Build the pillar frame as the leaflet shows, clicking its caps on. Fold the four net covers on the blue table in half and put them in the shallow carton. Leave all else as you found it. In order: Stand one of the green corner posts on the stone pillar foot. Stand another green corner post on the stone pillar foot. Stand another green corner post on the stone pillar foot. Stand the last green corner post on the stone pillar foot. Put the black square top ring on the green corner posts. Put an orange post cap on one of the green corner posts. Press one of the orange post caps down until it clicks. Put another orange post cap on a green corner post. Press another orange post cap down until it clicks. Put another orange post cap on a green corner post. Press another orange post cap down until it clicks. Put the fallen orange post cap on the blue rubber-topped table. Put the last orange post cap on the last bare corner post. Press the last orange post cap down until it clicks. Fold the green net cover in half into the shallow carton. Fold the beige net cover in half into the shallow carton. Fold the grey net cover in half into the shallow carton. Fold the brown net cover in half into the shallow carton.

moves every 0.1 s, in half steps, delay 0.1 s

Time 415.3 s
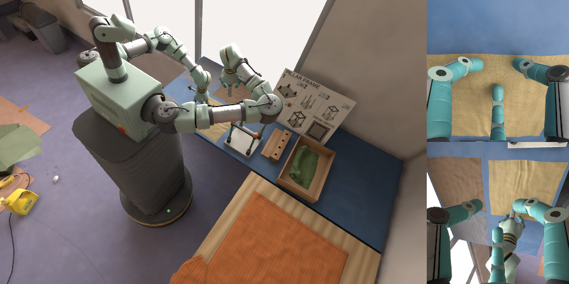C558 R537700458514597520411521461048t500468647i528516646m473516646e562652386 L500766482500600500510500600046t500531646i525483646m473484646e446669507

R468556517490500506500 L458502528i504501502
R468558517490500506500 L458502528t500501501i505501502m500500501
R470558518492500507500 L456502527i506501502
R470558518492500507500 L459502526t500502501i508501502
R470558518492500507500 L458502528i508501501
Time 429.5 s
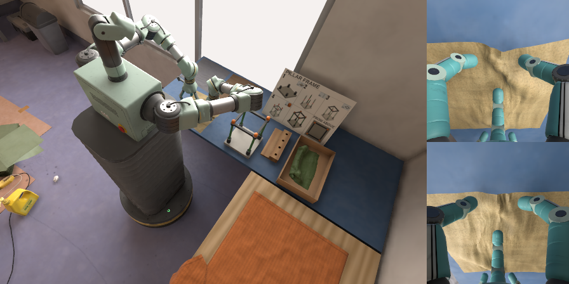C558 R518762466500600500407500464063t500460647i534520647m466520647e554672415 L482762495500600500515500599063t500540646i535480646m466480647e430663519

hold
hold
R495502504500498500500 L498500495500498500500
R494506508498496499500 L499504488502496501500
R490510510499494497500 L501506485502494501500
R490510510499494497500 L501508485502494501500
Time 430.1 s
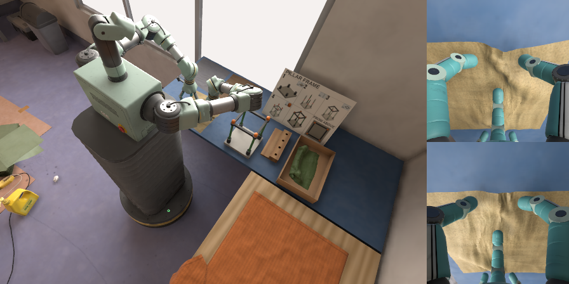C558 R517763467500600499407500462063t500460647i534520647m466520647e554672416 L482763494500600500514500599063t500540646i535480646m466480647e430664519

R491510509 L499508488
R495510504 L499510493
R497512501500498500500 L497510496
R498510499 L498510499
R498508499
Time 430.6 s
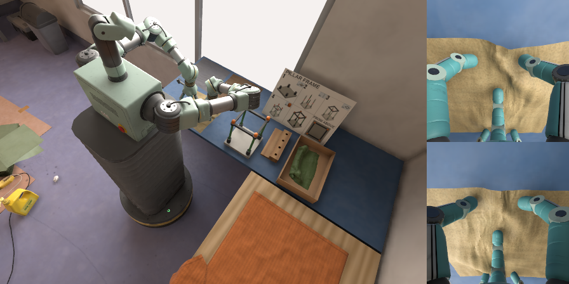C558 R516765469501600499408501460063t500460647i534520647m466520647e552674418 L483765492499600501511499599063t500540646i535480646m466480647e432665518

L498504499
Rm499501500
R498504499 Lm499499500
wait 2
Rt500505500i496498500m503498501 Lt500496500i496502500m503502500
hold
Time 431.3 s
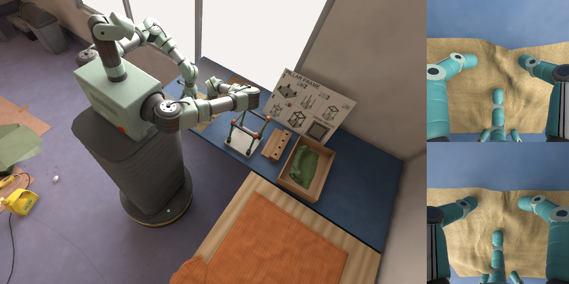C558 R516766469501600499408500460063t500460647i535520646m466520646e552674419 L483766492500600501512500599063t500540646i535480646m466480646e432666518

Rt500505500 Lt500496500
Rt500505500i496498500m504498500 Lt500496500i496502500
Rt500505500i496498500m504497500 Lt500496500i496502500m504502500
Rt500505500 Lt500496500m500499500
Rt500505500i495497500m501499500 Lt500496500
